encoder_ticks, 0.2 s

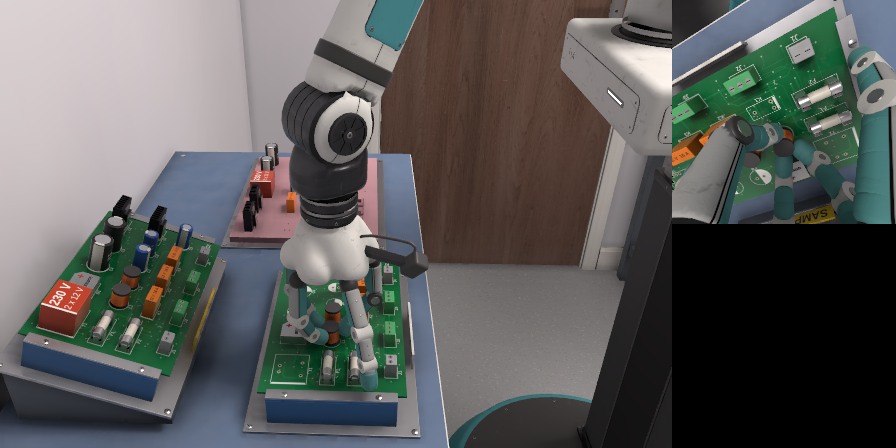R joints -34 47 103 0 30 24, 493 290 49, 0 0 -100, 98 17 0, 15, tips 0 -15 146, 89 -29 145, 9 13 146, -10 13 146, -89 -29 145. Torso joints 816. Base. Camera 454 846 516, 5 -86 -51, -100 -5 -1
1664,2579,3224,2049,2388,2317,15,0,-15,146,89,-29,145,9,13,146,-10,13,146,-89,-29,145,816,0,0,2048

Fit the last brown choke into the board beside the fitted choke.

1665,2578,3226,2050,2387,2316,0,0,-3,139,89,-29,145,3,3,140,-3,5,140,-90,-29,145,816,0,0,2048
